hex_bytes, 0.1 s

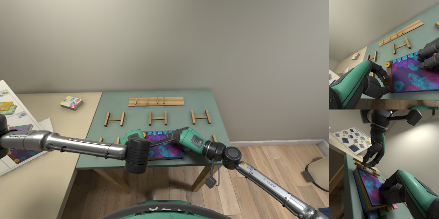R 32 528 264, -55 75 35, -65 -66 38, 0, tips 14 49 121, 23 53 126, 3 53 126, -13 47 122, -27 49 109. L -89 503 224, 0 100 0, 41 0 -91, 16, tips 14 -30 125, 23 -62 125, 6 -59 125, -10 -42 56, -22 -42 51. Base. Head 0 48. Camera 565, 0 77 64, 100 0 0

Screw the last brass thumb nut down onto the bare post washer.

800800800800800800FFF8008008008008008008008008008008008008008008007F5804817800800800FD2800800800800800800800800800800800800800800800800800800800800
